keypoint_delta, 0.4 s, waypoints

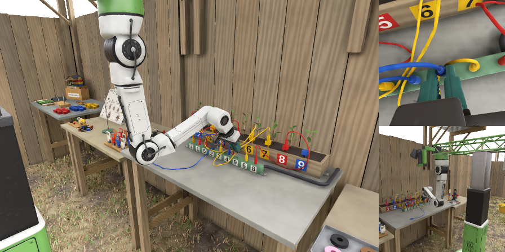R 221 443 1024, 45 80 41, 67 0 -74, 12. Base. Camera 538, 0 30 95, 100 2 0

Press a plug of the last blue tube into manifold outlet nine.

R501509500508499491493499508 B500500500
